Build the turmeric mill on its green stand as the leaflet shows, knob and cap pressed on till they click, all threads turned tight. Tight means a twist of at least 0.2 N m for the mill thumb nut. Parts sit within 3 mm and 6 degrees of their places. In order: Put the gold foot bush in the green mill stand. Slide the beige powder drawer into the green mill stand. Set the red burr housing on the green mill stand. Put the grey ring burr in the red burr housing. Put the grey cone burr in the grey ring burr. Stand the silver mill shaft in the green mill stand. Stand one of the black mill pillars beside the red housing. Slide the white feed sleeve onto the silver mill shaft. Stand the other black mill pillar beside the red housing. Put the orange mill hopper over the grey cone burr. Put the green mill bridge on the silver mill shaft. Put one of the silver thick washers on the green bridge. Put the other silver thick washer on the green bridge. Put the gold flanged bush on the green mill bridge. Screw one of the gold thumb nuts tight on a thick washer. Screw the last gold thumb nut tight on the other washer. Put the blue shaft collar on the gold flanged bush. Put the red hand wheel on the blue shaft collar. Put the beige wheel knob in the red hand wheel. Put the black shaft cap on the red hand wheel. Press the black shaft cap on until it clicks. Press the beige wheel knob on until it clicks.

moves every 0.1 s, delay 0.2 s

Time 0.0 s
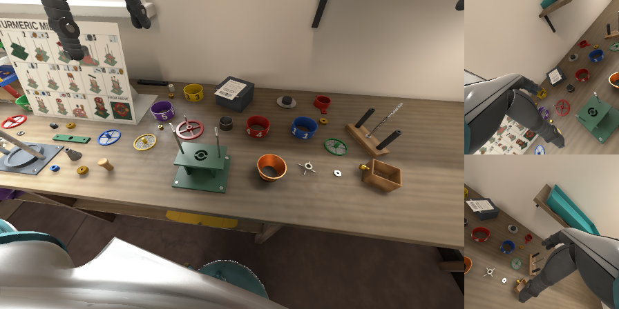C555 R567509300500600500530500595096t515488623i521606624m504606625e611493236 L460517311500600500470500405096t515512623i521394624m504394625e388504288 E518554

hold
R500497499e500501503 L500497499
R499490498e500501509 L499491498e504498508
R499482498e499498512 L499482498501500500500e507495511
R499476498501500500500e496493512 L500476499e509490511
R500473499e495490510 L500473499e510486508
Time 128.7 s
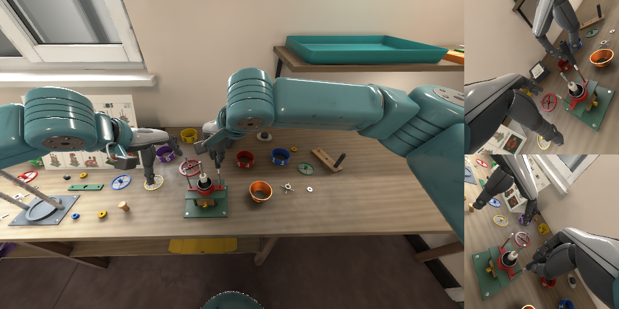C546 R489575322500600499449501586007t515534625i525555625m506556625e575534301 L454578318500600500464500407096t515509624i524399626m507397626e377543269 E500545

R500505501
R500505500
R500505500
R500504500
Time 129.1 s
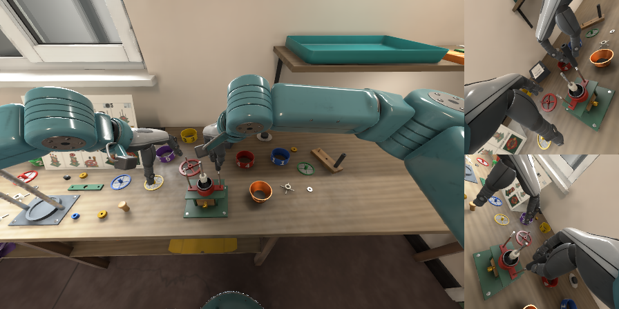C546 R489578322500600498449502586007t515534625i525555625m506556625e575536301 L454578318500600500464500407096t515509624i524399626m507397626e377543269 E500545

hold
hold
hold
R500506500
R500513500
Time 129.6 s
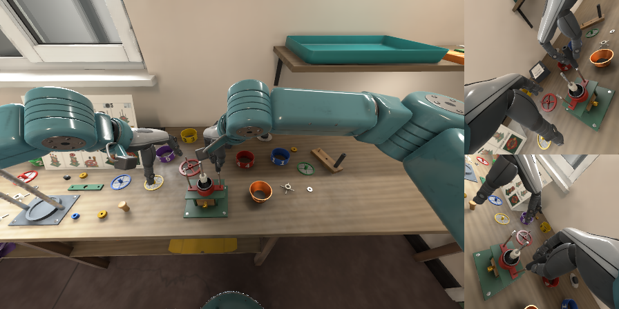C546 R489579322500600498449501586007t515534625i525555625m506556625e575537301 L454578318500600500464500407096t515509624i524399626m507397626e377543269 E500545

R500522500
R500527500
R500530500t502510497
R500530500e500513499
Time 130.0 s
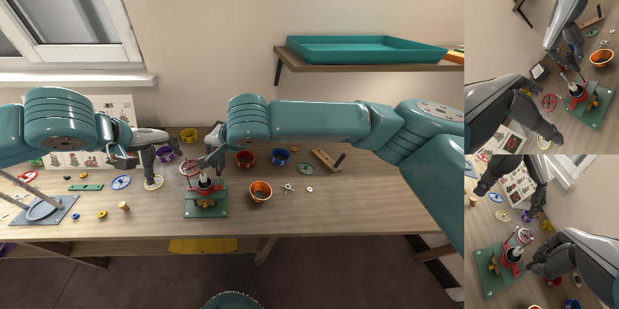C546 R489587322500600498449502586007t515534625i525555625m506556625e575542301 L454578318500600500464500407096t515509624i524399626m507397626e377543269 E500545

R500527500
R500523499
R500518500
R500512500t501507498i498495498m500498499
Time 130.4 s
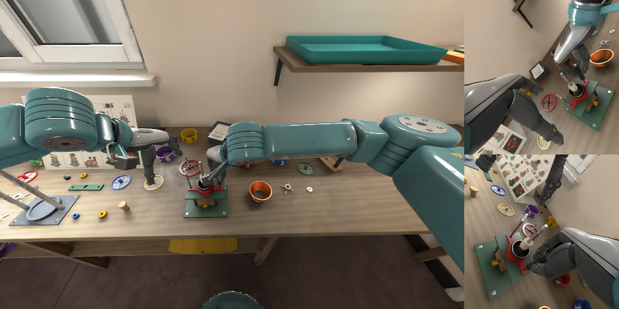C546 R489598323500600498449502586007t515534625i525555626m506556625e575546301 L454579318500600500464500407096t515509624i524399626m507397626e377543269 E500545

R500506500t500502500i499498500m500499500
Rt500499500i500501500m500501500
Rt500499500i500501500
Rt500498500i500502500m500502500
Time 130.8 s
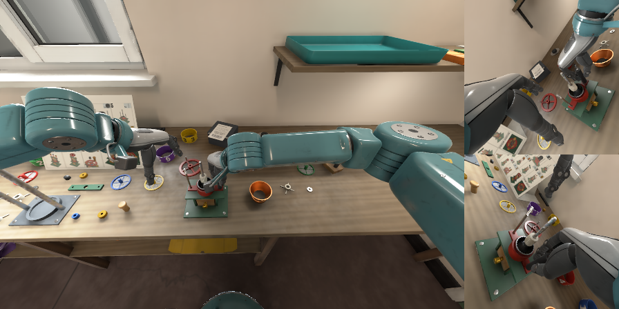C546 R489602322500600498449501586008t515533625i524556626m506556625e575550301 L454579318500600500464500407096t515509624i524399626m507397626e377543269 E500545

R500500500t500498500i500502500m500503500
Rt500495500i500507500m500507500
Rt500494500i500509500m500509500
Rt500496499i500508499m500507500
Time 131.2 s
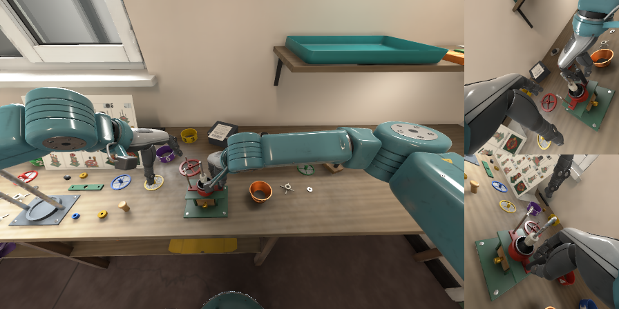C546 R489602322500600498449501586013t515531625i524558626m506559625e575550301 L454579318500600500464500407096t515509624i524399626m507397626e377543269 E500545

hold
hold
Ri499500500
hold
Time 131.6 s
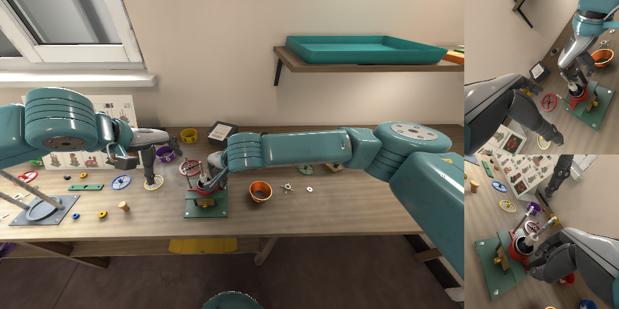C546 R489602322500600498449501586026t515527624i524567625m506567625e575550301 L454579318500600500464500407096t515509624i524399626m507397626e377543269 E500545

hold
R500491500
R500480500
R500469500
R500464500
R500465500
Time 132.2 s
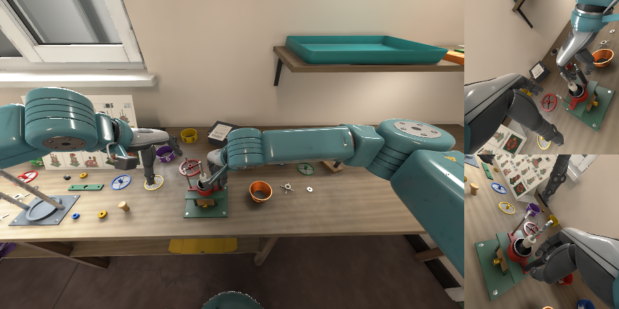C546 R489598322500600498449501586025t515527624i523567625m506567625e575548301 L454579318500600500464500407096t515509624i524399626m507397626e377543269 E500545

R501470500t500498500i500502500m500502500e498479501
R505478503
R511485508500501500500 L502500500
R520492514500502500500 L509503501
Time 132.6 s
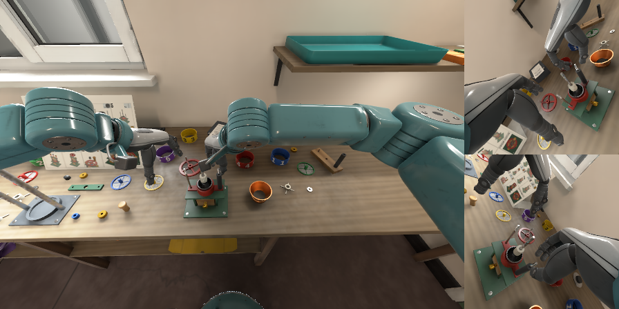C546 R489584322500600498449501586026t515526624i523567625m506567625e575540301 L454579318500600500464500407096t515509624i524399626m507397626e377543269 E500545

R528497519 L519507502500501500500e511500515
R536502524500502500500 L529511503500502500500
R542504527500503500500 L537513503500502500500
R546505529500504500500 L544517503500502500500
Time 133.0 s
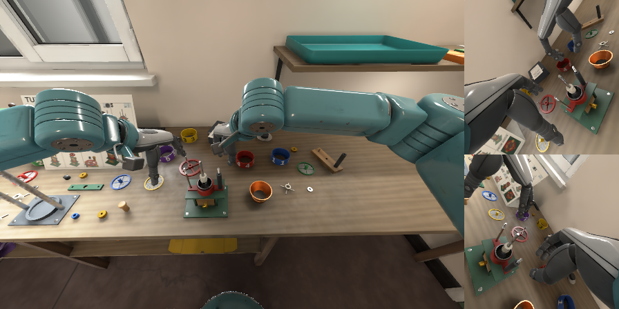C546 R496580328500600498450501587029t515525624i523569625m506569625e582537300 L457580318500600500463500407096t515509624i524399626m507397626e379543273 E500545

R546506530500503500500 L549518504500503500500
R546507529500503499500 L551518504500503500500
R547507528500503499500e525502485 L551519504500503500500
R548506525501503500500e526501483 L551519504501503500500
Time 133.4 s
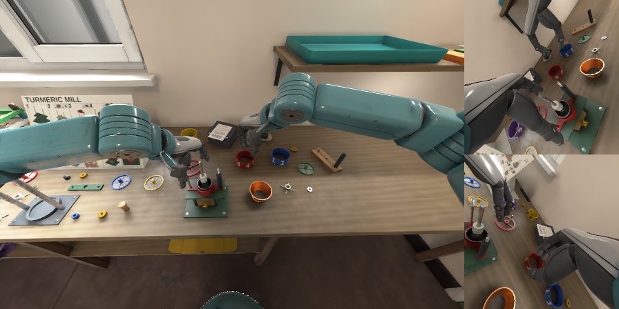C546 R517582341500600498454502589029t515525624i523569625m506569625e597541293 L477587320500600499460499409096t515509624i524399626m507397626e397549289 E500545

R550506523501503500500e524502483 L551519504501503500500e546509519
R551507520500504500500e522504483 L551520503500503500500e546510516
R551507517500504500500e521504483 L549520504500503499500e545511511
R552507514500503500500e520504482 L546521504500502499500e542512507
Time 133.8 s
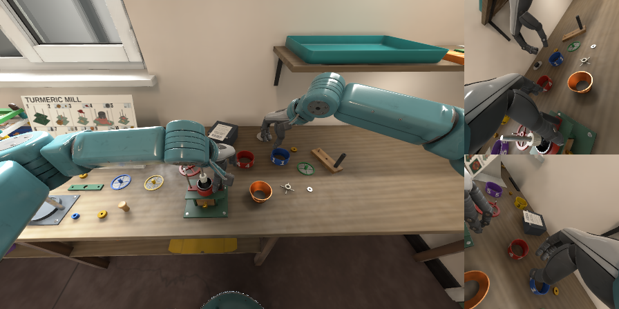C546 R534585350500600499458501591029t515525624i523569625m506569625e605541288 L496594322499600500456500410096t515509624i524399626m507397626e412552296 E500545

R553506511501503500500e519502482 L542519503501502499500
R554507508501503499500 L535518502501502500500
R554507506500503499500 L527517503501502500500
R554507503500503500500 L518515502
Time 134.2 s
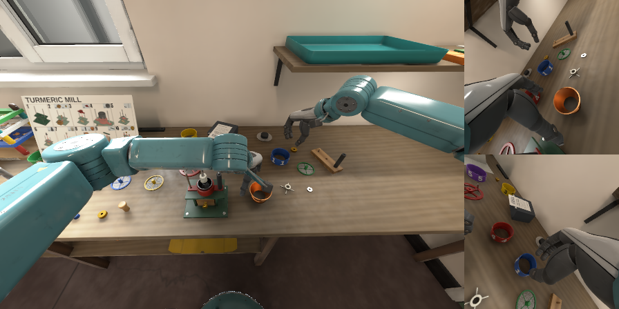C546 R556588357500600499462501593029t515525624i523569625m506569625e614543280 L515603323500600500453499412096t515509624i524399626m507397626e430557300 E500545

R554507500500503500500 L511513501500501499500
R554507499501504500500 L505507500
R553507499501504500500
R550509498500503499500e509499486 L500500500
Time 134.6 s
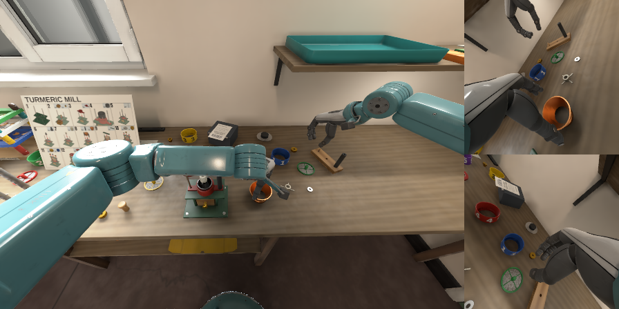C546 R581591358500600499467501594029t515525624i523569625m506569625e622544270 L524609324500600500451500413096t515509624i524399626m507397626e439561300 E500545

R546510498500502499500
R539510499500502500500 L500500500
R531511499500502500500
R522511500500502500500
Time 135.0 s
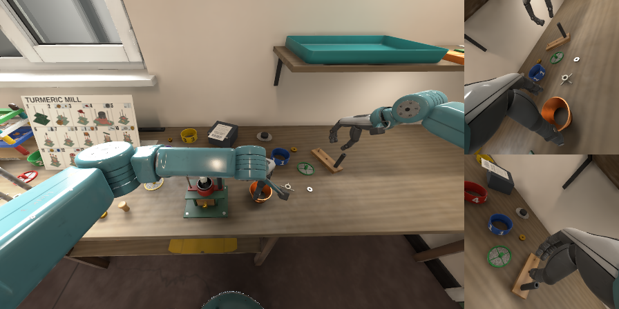C546 R599594358500600500470500595029t515525624i523569625m506569625e625544266 L524610324500600500451500413096t515509624i524399626m507397626e439561299 E500545

R513511500
R505507500
R501502500
R500500500
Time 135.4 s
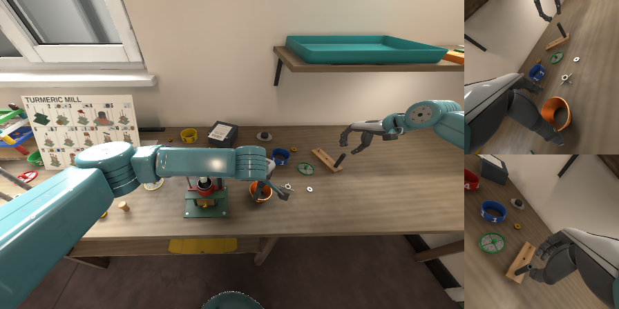C546 R609599357500600499473501596029t515525624i523569625m506569625e626546264 L524610324500600500451500413096t515509624i524399626m507397626e439561299 E500545

hold
hold
R499507500
R498515501501501500500
R499523501
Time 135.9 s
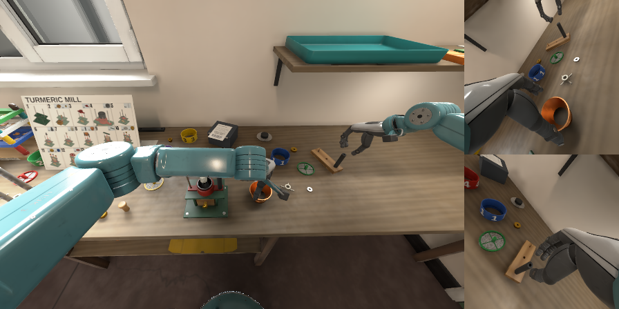C546 R610599357500600500473500596029t515525624i523569625m506569625e626546264 L524610324500600500451500413096t515509624i524399626m507397626e439561299 E500545

R500526500
R500526500
R500522500
R500517500
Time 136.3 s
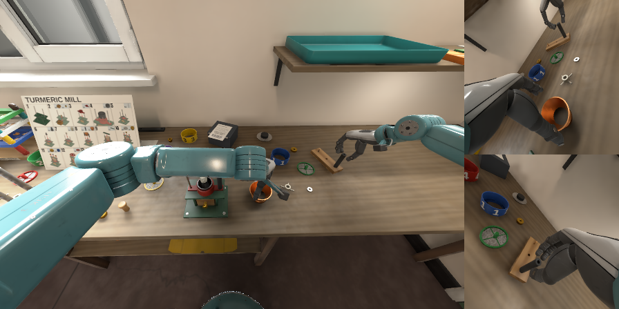C546 R609610358500600500473500596029t515525624i523569625m506569625e625550264 L524610324500600500451500413096t515509624i524399626m507397626e439561299 E500545

R500512500
R500506500
hold
hold
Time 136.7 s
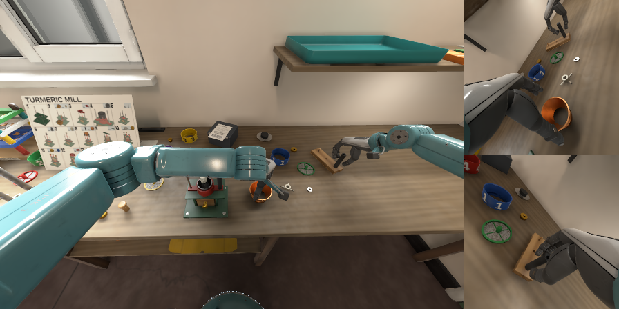C546 R609615358500600500473500596029t515525624i523569625m506569625e624552265 L524610324500600500451500413096t515509624i524399626m507397626e439561299 E500545

Rt500504500i500496500m500495500
hold
Rt500504500i500496500m500495500
Rt500503500i500496500m500495500
Rt500503500i500496500m500495500
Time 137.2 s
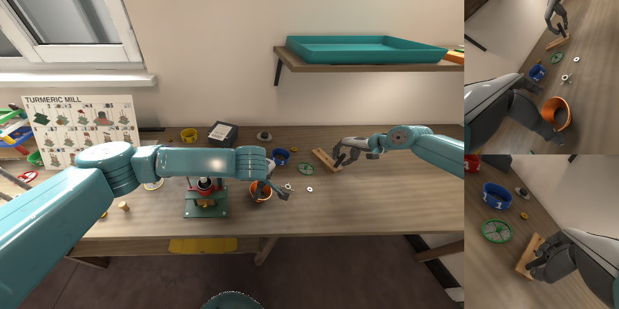C546 R609616358500600500473500596022t515528624i523565625m506565625e624552265 L524610324500600500451500413096t515509624i524399626m507397626e439561299 E500545

Rt500503500i500496500m500495500
Rt500503500i500496500m500495500
Rt500503500i500496500m500495500
Rt500503500i500495500m500495500
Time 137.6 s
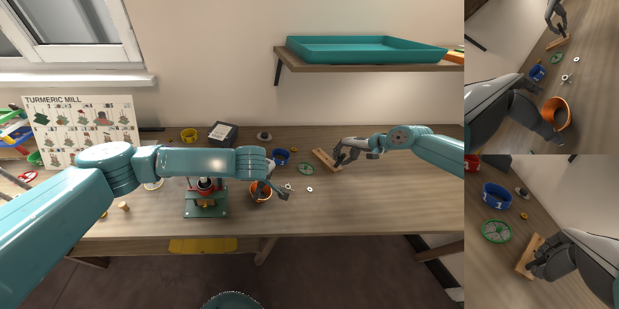C546 R609615358500600500473500596014t515531624i523561625m506559625e624552265 L524610324500600500451500413096t515509624i524399626m507397626e439561299 E500545

Rt500499500i500495500m500494500
Rt500501500i500499500m500499499
Rt501505499i500499499m500499499
Rt501510498i499498499m500498498
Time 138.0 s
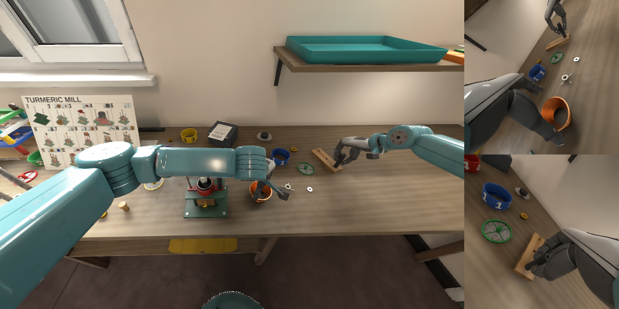C546 R609615358500600500473500596010t515531624i524557626m506554626e624552265 L524610324500600500451500413096t515509624i524399626m507397626e439561299 E500545

hold
Ri499495499m500496499
Rm500496498
hold
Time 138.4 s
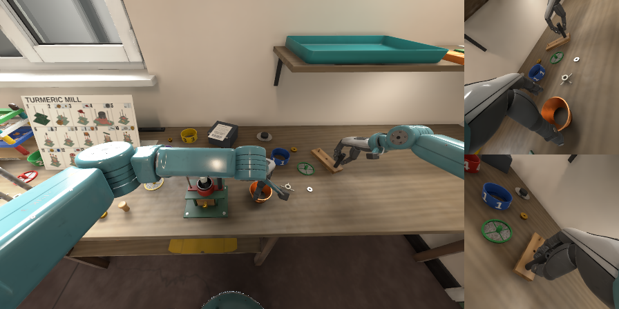C546 R609615358500600500473500596008t515534624i524558626m506555625e624552265 L524610324500600500451500413096t515509624i524399626m507397626e439561299 E500545

Ri499495498
hold
L500501500
L500507501
L500515502
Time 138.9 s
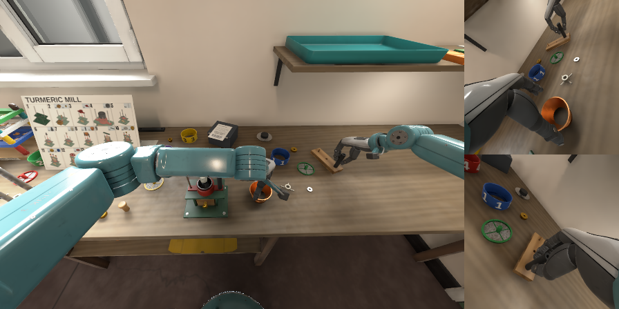C546 R609615358500600500473500596007t515533624i524557626m506554625e624552265 L524610324500600500451500413096t515509624i524399626m507397626e439561299 E500545

L500520502
L500520501
L500517500
L500512500
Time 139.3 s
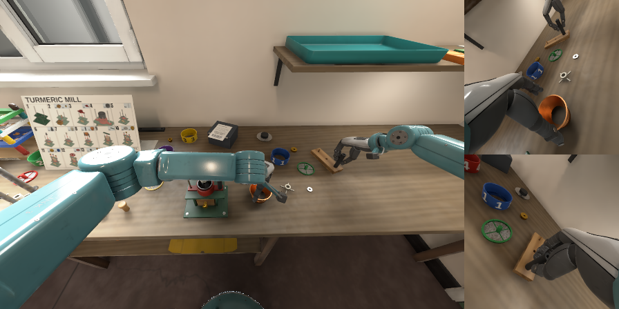C546 R609615358500600500473500596007t515533624i524557625m506554625e624552265 L524615325500600500451500413096t515509624i524399626m507397626e439564299 E500545

hold
L500502500
hold
Lt500494501i500502500m500504500
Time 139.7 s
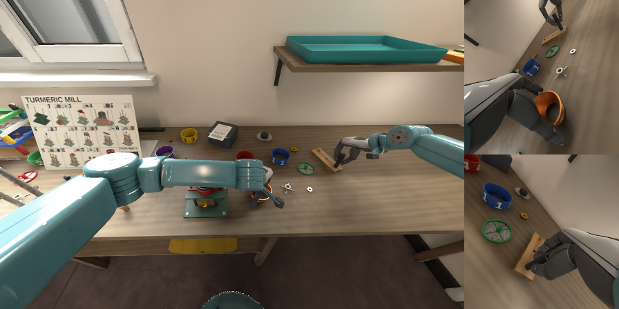C546 R609615358500600500473500596007t515533624i524557625m506554625e624552265 L524620325500600500451500413096t515509624i524399626m507397626e439567298 E500545

Rt501508497m500498499 Li500502500
Lt500495500i500501499
Lt500497500m500504500
Lt500497499m500504499
Lt500496500i500495498m500504500
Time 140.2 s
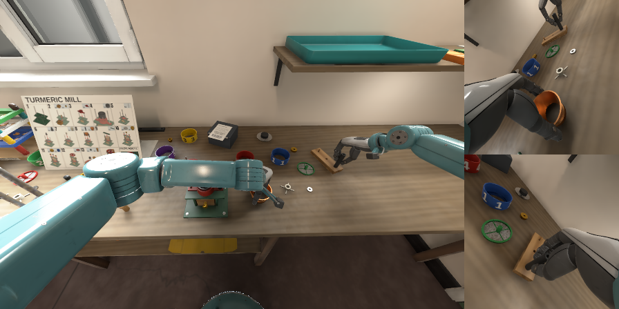C546 R609615358500600500473500596007t515534624i524557625m507554625e624552265 L524620325500600500451500413086t515504625i524404627m507400626e439567298 E500545

Lt500496500i500492498m500505500
Lt500495500m500505500
Lt500495500m500505500
Lt500496500m500505500
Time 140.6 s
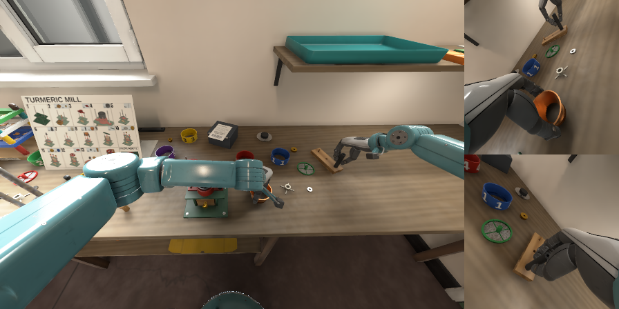C546 R609615358500600500473500596007t515534624i524557626m507554625e624552265 L524620325500600500451500413080t515499625i523399626m507407625e439567298 E500545

Lt500495500m500505500
Lt500498500m500501500
Lt500494500i500502501m500502500
Lt500494500i500503501
Lt500493500i500503501m500504500
Lm500505500
Li500502500
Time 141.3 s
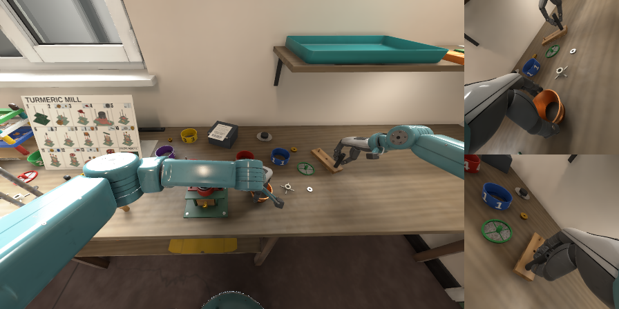C546 R609615358500600500473500596008t515534624i524557626m507554625e624552265 L524620325500600500451500413075t516494624i524399626m506409625e439567298 E500545

hold
Lm500506499
R500499500 L500498500
R500490500 L500490500e500491503
R500480500 L500481499
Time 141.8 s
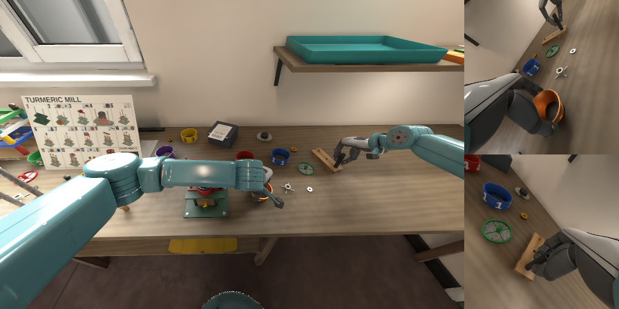C546 R609615358500600500473500596008t515534624i524557626m507554625e624552265 L524620325500600500451500413073t516493624i523402626m506409625e439567298 E500545

R498473499 L499475493
R495472499 L498472487500499500500
R486476498e502489500 L495466480500498500500
R476480496e502489499 L491461477500497500500
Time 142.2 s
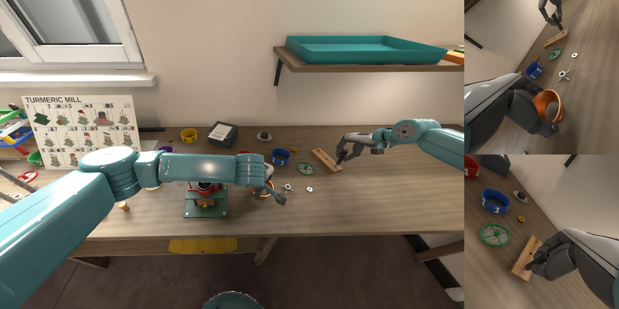C546 R609609358500600500473500596007t515534624i524557626m507554625e625550264 L524614324500600500451500413073t516493624i523401626m506409625e438563299 E500545

R464481494 L485457477500496500500
R455480492 L478455480499496501500e488477505
R449479491 L472455485499497501500e480475504
R447480491 L466457491500497501500e475476501
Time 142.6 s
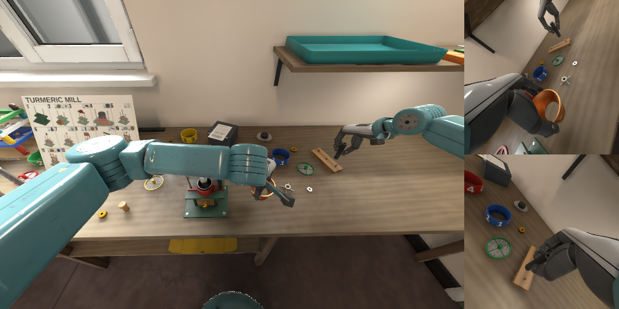C546 R600600356500600500473500596007t515534624i524557626m507554625e626546264 L521598315501600501455501411073t516493624i523401626m506409625e436557301 E500545

R446480491 L462460496500497500500e470478498
R446481491 L459462500499496500500t498494500i500501500m500506500
R446482490 L456465504499496501500
R446481491 L454467508500497501500
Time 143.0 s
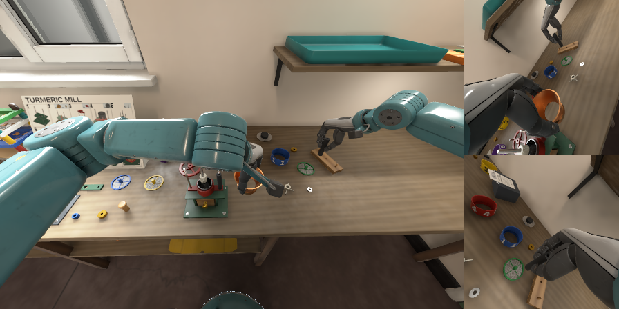C546 R578591352500600501473499596007t515534624i524557626m507554625e624544267 L508580310500600501459501409073t516493624i523401626m506409625e426547301 E500545

R446481491e481491525 L453470510500497500500
R446481491 L453472511500496500500
R449482491 L453474511499496501500
R453484491 L454476511500497501500t501494500
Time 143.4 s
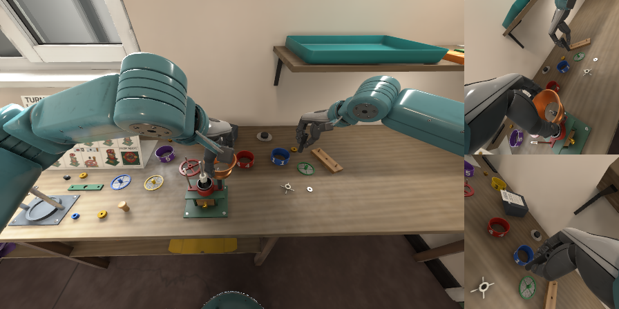C546 R556583348500600501473499596007t515534624i524557626m507554625e617541276 L489566313500600500463501407072t514493624i523402626m506409625e410540296 E500545

R459486492 L458482510500497500500
R466488494 L462488509
R475491496 L469497507500498500500e476499480
R482494497 L476504506500498501500
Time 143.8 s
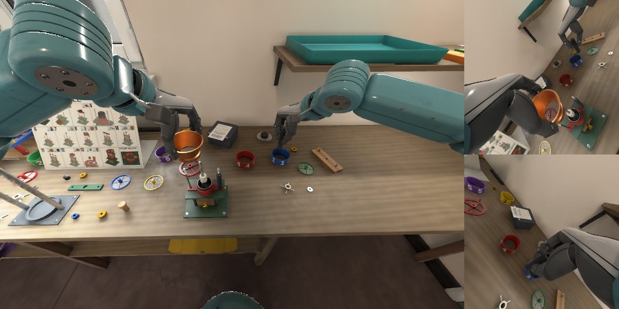C546 R536576344500600501474500596007t515534624i524557626m507554625e607538286 L470557317500600500468500405072t515493624i523402626m506409625e395538288 E500545

R490497498 L485510503
R497499500 L492513502500499500500
L498509501500499500500
hold
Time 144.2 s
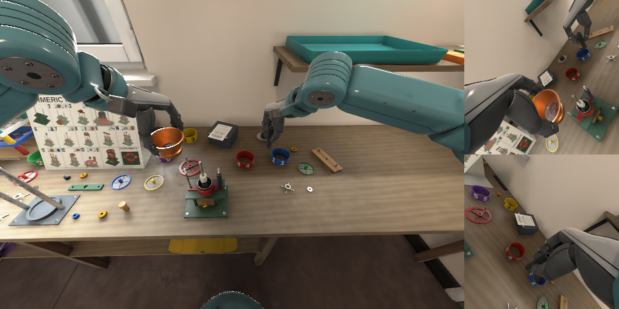C546 R528574343500600501474500596007t515534624i524557626m507554625e602536290 L459558320500600500470500405072t515493624i523402626m506409625e387539281 E500545

hold
Rt502508499i499494498m500498500 L500500500
hold
B498504500
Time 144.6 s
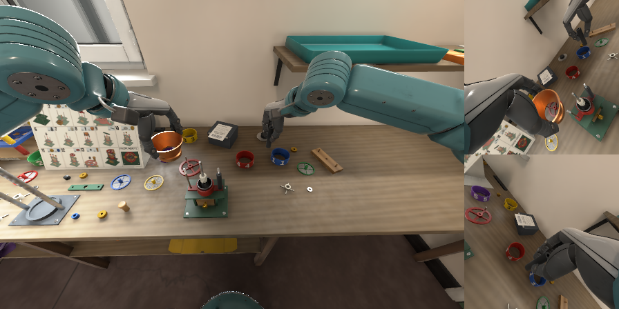C546 R528573343500600501473500596007t515534624i524557626m507554625e602536290 L459560320500600500471500404072t515493624i523402626m506409625e386540280 E500545

B493514501
B486528501
Rt501505498i499496498 B480540502
B477546503
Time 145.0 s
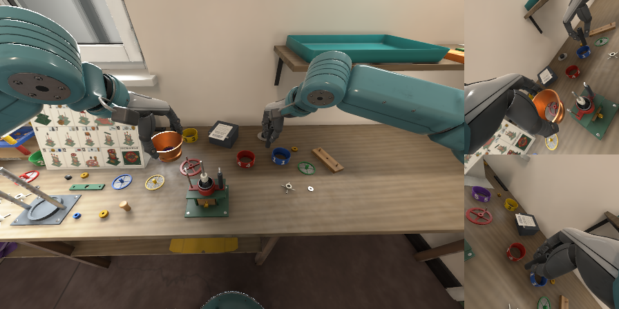C546 R528574343500600500473500596008t516534625i524557625m507555626e601536290 L459560320499600500471500404072t515493624i523402626m506409625e385540280 E500545

B477546503
Ri499496499 B480540502
B486528501
B493513501
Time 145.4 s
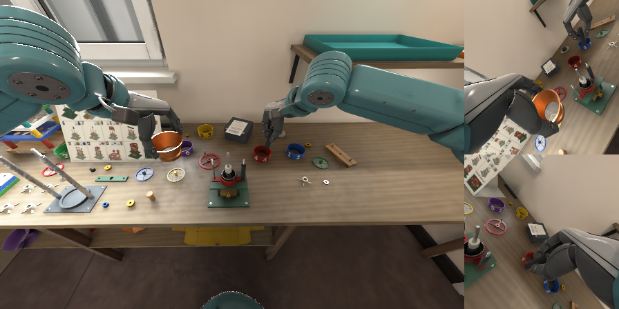C546 R528574343500600501473500596008t516533624i524557625m507554626e602536290 L459560320500600500471500404072t515493624i523402626m506409625e386540280 E500545

hold
hold
Rt501506499
hold
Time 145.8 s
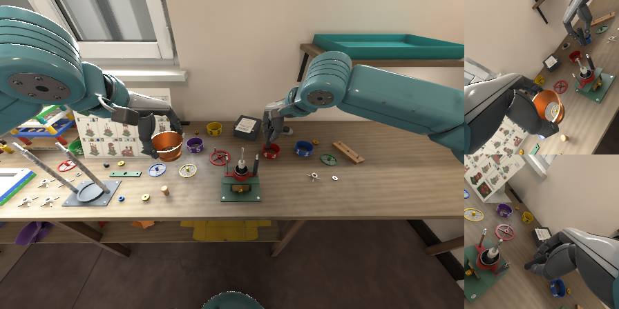C546 R528574343500600501473500596008t516533624i524557625m507554626e602536290 L459560320500600500471500404072t515493624i523402626m506409625e386540280 E500545

hold
Rt501507498
hold
Ri499495499
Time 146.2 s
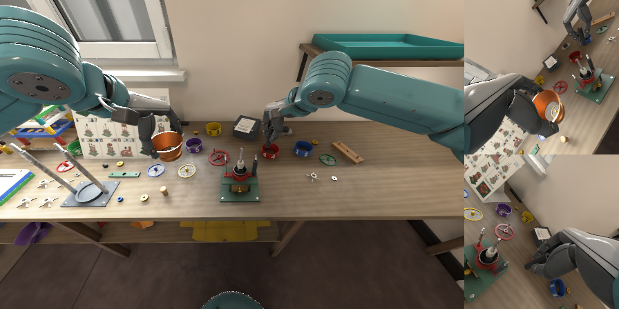C546 R528574343500600501473500596008t516533625i524557625m507554626e602536290 L459560320500600500471500404072t515493624i523402626m506409625e386540280 E500545

Rm499497498
hold
R497500502
R490499508t501508498i498495498m500498499
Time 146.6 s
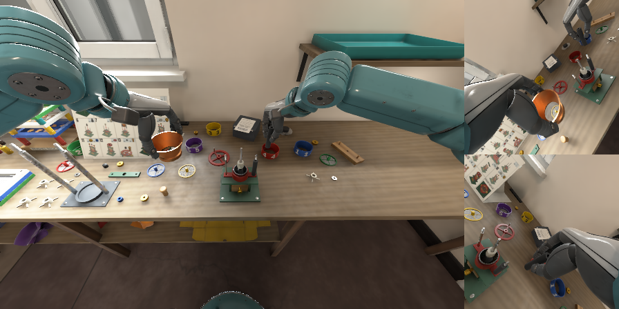C546 R528574343500600500473500596008t516534624i524558626m507554626e602536290 L459560320500600500471500404072t515493624i523402626m506409625e386540280 E500545

R481497515m500499500
R473496522
R467496524t501507498i499494498
R465495521
